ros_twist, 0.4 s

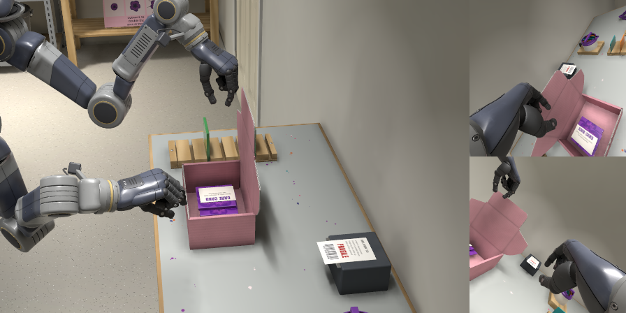R 456 -281 252, 60 16 -79, 76 20 62, 9, tips 15 29 124, 15 63 125, 6 44 75, -10 40 66, -22 39 60. L 583 30 322, 5 -3 -100, -86 51 -5, 11, tips 15 -29 125, 15 -65 126, 6 -44 74, -10 -41 65, -21 -39 59. Base. Camera 426 -1377 1041, 11 84 -53, 99 -13 0

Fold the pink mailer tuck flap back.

right_twist: {linear: {x: 0.000, y: 0.000, z: 0.000}, angular: {x: 0.00, y: 0.00, z: 0.00}}
right_gripper: {position: 0.009}
right_thumb: {thumb_x: 0.000, thumb_y: 0.000, thumb_z: 0.000}
right_index: {index_x: 0.000, index_y: 0.000, index_z: 0.000}
right_middle: {middle_x: 0.000, middle_y: 0.000, middle_z: 0.000}
right_ring: {ring_x: 0.000, ring_y: 0.000, ring_z: 0.000}
right_little: {little_x: 0.000, little_y: 0.000, little_z: 0.000}
left_twist: {linear: {x: 0.074, y: 0.004, z: 0.073}, angular: {x: -0.66, y: 0.10, z: 0.72}}
left_gripper: {position: 0.011}
left_thumb: {thumb_x: 0.000, thumb_y: 0.000, thumb_z: 0.000}
left_index: {index_x: 0.000, index_y: 0.000, index_z: 0.000}
left_middle: {middle_x: 0.000, middle_y: 0.000, middle_z: 0.000}
left_ring: {ring_x: 0.000, ring_y: 0.000, ring_z: 0.000}
left_little: {little_x: 0.000, little_y: 0.000, little_z: 0.000}
cmd_vel: {linear: {x: 0.000, y: 0.000}, angular: {z: 0.000}}
